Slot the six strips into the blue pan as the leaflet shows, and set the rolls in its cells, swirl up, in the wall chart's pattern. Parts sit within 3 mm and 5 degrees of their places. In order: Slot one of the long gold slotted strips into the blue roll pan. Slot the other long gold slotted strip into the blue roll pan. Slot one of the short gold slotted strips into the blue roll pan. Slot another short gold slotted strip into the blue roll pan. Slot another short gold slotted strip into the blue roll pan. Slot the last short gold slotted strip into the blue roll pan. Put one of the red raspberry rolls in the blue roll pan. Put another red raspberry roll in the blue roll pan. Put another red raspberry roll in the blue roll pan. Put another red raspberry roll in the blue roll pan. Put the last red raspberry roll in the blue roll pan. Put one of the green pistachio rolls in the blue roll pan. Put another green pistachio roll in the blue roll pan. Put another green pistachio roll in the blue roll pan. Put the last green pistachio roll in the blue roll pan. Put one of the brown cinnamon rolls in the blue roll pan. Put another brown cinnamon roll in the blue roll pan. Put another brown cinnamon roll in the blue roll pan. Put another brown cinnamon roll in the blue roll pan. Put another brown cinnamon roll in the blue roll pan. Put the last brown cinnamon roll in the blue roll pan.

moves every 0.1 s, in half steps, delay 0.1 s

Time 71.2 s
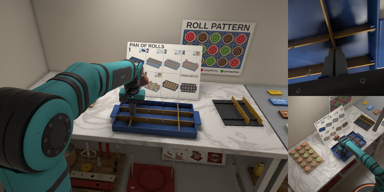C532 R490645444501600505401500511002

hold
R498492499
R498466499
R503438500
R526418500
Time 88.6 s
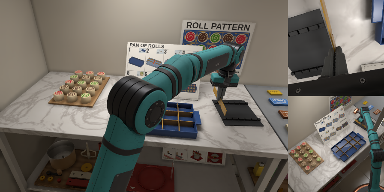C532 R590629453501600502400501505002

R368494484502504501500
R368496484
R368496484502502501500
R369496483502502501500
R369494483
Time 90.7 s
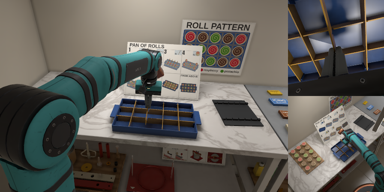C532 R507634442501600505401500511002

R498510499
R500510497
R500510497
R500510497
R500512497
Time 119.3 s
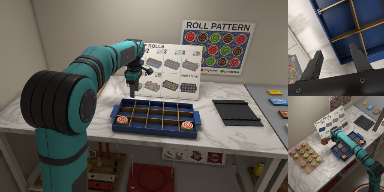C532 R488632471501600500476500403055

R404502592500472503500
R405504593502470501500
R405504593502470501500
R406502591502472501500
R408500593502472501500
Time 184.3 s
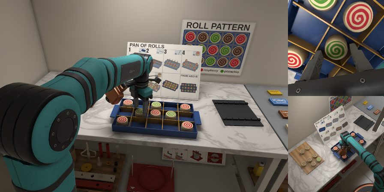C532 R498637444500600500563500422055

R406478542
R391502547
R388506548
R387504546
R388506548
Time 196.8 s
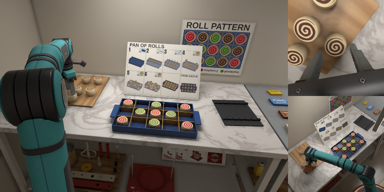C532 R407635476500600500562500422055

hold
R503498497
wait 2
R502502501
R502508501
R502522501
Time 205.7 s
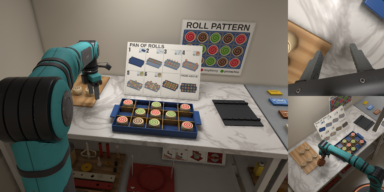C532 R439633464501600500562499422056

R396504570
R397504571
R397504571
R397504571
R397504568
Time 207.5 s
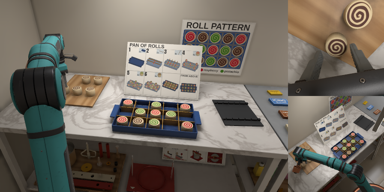C532 R391635495500600500562500422056

hold
hold
R503516497
R503536497
R503548497
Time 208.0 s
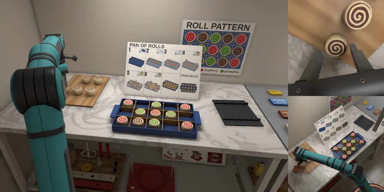C532 R391636495500600500562500422056

R501542498
R501526498
R501510498
hold
hold
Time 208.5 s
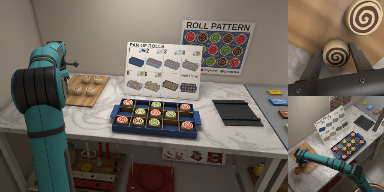C532 R391644495500600500562500422056

R501498498500500500497
R501500498
R501500498500500500497
hold
R503498497500500500497
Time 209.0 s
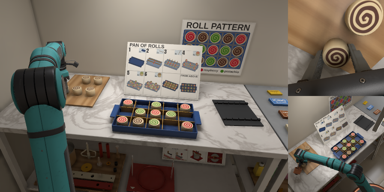C532 R391644495500600500562500422049

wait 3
R501498498500500500497
R501492498
R501464498
R504434495
R524414483500500500497
R548416470
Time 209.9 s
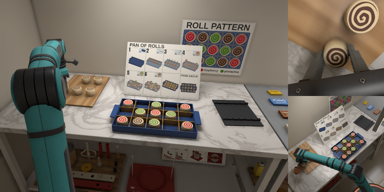C532 R391639495500600500562500422047

R578442456
R597472442
R609492437500500500497
R612496434
R612496434
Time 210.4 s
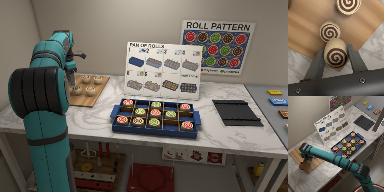C532 R408629486500600500563500422044

R612498434
R610498435
R612496434
R609496434500500500497
R612496434
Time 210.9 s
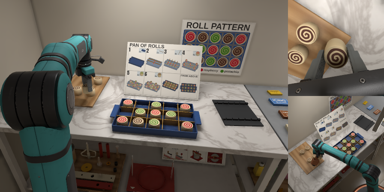C532 R434628472500600500563500422043

R610498435
R610496435
R610496435
R610496435
R610498435
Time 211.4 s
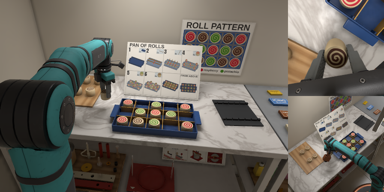C532 R459628458499600500563501422042

R603504438
R580520450
R552534468
R524530486
R509514495
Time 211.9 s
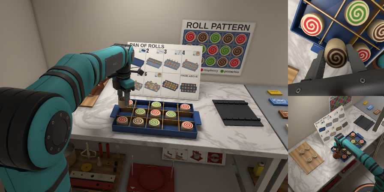C532 R480632446499600500563501422042

hold
hold
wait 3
R497498497
R496498499
hold
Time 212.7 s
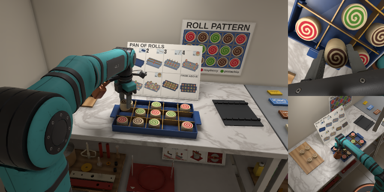C532 R481634446500600500563500422042

hold
hold
R501518498
R501538498
R501552498
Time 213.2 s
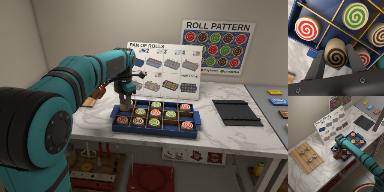C532 R481636446500600500563500422042

R500550500
R500540497
R500526497
R500512497
hold
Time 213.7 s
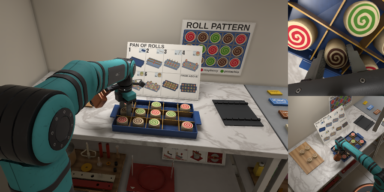C532 R481646446500600500563500422042

hold
R498498499500500500513
R498496499
hold
R500492500
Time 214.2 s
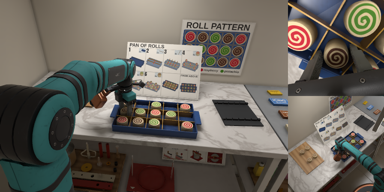C532 R481646446500600500563500422055

R501466498
R497436500
R477418512
R452422530
R424450551
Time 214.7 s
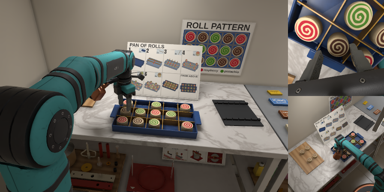C532 R479635447500600500563500422055

R405480564
R395500571
R392506571
R392506571
R392506571
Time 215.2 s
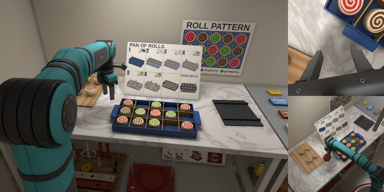C532 R457631462500600499563499422055

R390506573
R390506573
R392506574
R393506573
R393506573
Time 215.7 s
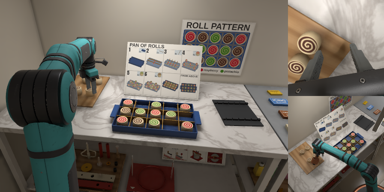C532 R432633478500600499563499422055

R395506571
R407504563
R426504548
R457500527
R483498512
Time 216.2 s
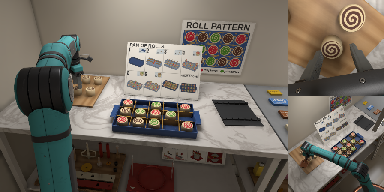C532 R411635492500600499563499422055

hold
R501498498
hold
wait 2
R504498498
hold
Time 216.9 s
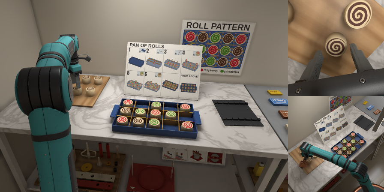C532 R409635493500600500563500422055

hold
R503496497
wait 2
R501516498
R501536498
R501548498
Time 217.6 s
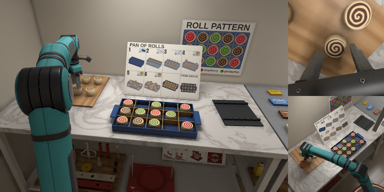C532 R410636493500600500563500422055

R501542498
R501526496
hold
hold
R501496498
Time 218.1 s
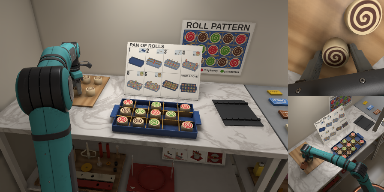C532 R410644493500600500563500422055

hold
R501498498500500500497
hold
R501498498500500500497
R501498498
R501498498500500500497
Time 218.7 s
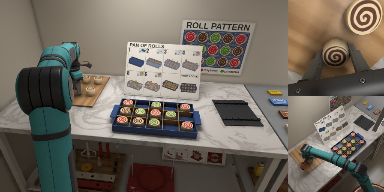C532 R410644493500600500563500422050

hold
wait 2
R501498498500500500497
hold
R501492498
R503464497
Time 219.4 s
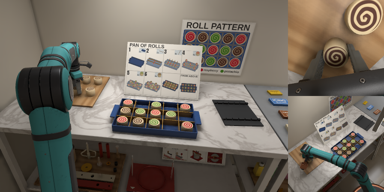C532 R410644493500600500563500422046

R507432495502500501497
R527412483
R552418468
R580446450
R601474438
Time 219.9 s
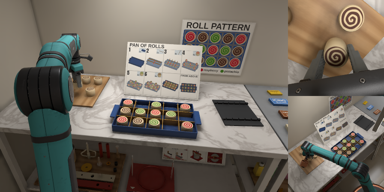C532 R414631491500600500563500422045

R611492431498500499497
R614498431
R611496431
R611498431
R613496430
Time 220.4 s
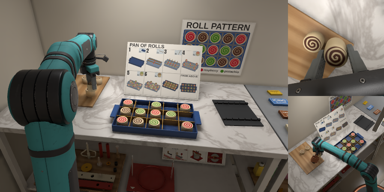C532 R438628477500600500563500422043

R613498430
R613496430
R611498431
R611498431
R611496431
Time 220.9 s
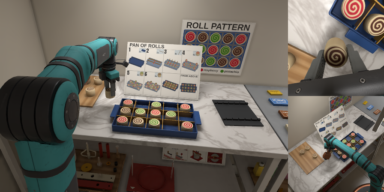C532 R464628462499600500563500422043

R611496431
R613496430
R611498431
R611498431
R611498431
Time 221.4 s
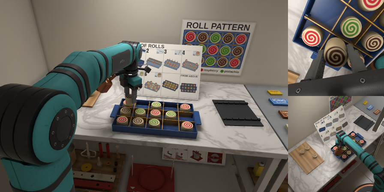C532 R489628447499600500563500422043

R613498432
R613496430
R611498431
R611498431
R606504434
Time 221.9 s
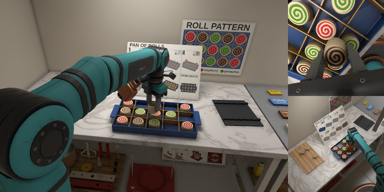C532 R515628432499600500563501422043

R583520449
R555534465
R527530483
hold
hold
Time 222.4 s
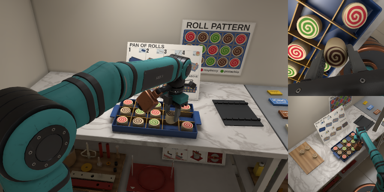C532 R533633422499600500563500422043

hold
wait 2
R496498499501500498497
hold
hold
R496496499
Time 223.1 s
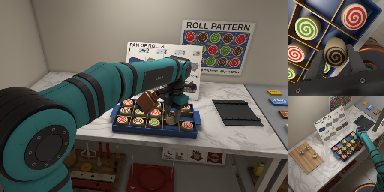C532 R533634422500600500563500422043

hold
hold
R498498499
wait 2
R498518499
R498538499
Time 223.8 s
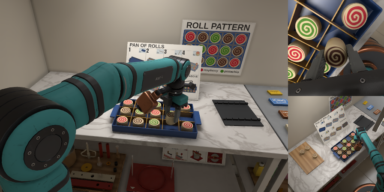C532 R532634422500600500563500422042

R498552499
R498550499
R498538499
R497526497
R497512497
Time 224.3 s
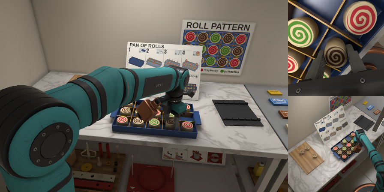C532 R532644422500600500563500422042

R497502497
hold
hold
R498498499500500500513
R498496499
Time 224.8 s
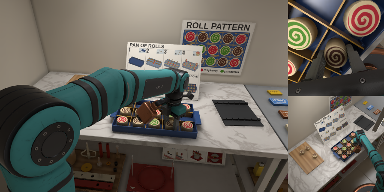C532 R532646422500600500563500422045

hold
R498490499
R498464499
R494434501
R473416514
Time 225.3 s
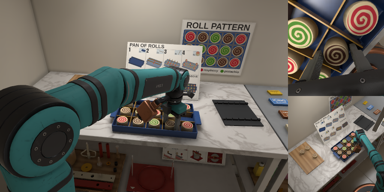C532 R532643422500600500563500422055

R448422532
R420450553
R403480568
R390500573
R389504575
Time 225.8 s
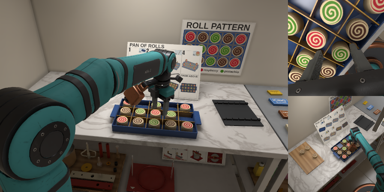C532 R517631432501600500563499422055

R389502575
R389502575
R388504576
R389506575
R389504575
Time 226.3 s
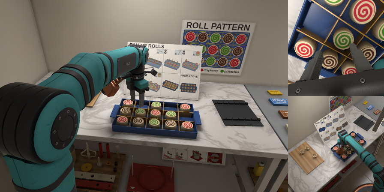C532 R492632449501600499563499422055

R389502575
R388504576
R388504576
R389506575
R389504575
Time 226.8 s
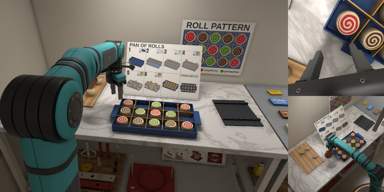C532 R466633466501600500563499422055

R391504576
R391504576
R391504576
R392504574
R405504564
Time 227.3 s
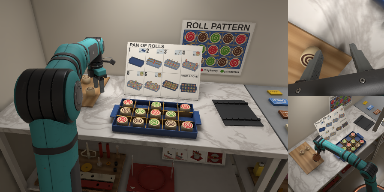C532 R441634482501600500563499422055

R424502551
R455500530
hold
hold
hold
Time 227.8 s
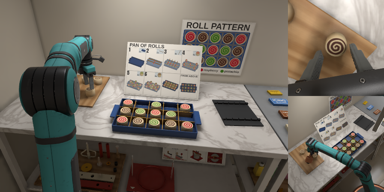C532 R428635491501600500563499422055

hold
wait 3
R504498498
hold
hold
hold
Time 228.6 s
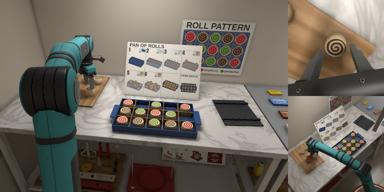C532 R428635491501600500563500422055

R501516498
R501534498
R501548498
R500544497
R500528497
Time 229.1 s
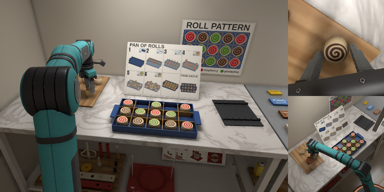C532 R429641491501600500563500422055

hold
hold
hold
R501498498502500501497
hold
R501498498500500500497
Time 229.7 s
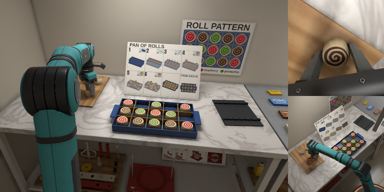C532 R428644491500600500563500422052

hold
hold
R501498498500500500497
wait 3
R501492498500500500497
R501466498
